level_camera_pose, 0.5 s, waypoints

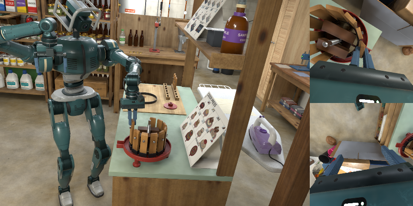R -459 389 1156, 0 100 0, 94 0 33, 110. L -55 595 1076, 6 97 -24, -95 -1 -30, 11. Base. Camera 798, 4 41 91, 100 -9 0
R385597539500600500594500533110 L486649519506597476405499470011 B500500500

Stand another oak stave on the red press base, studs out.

L486651519506597476405499470000
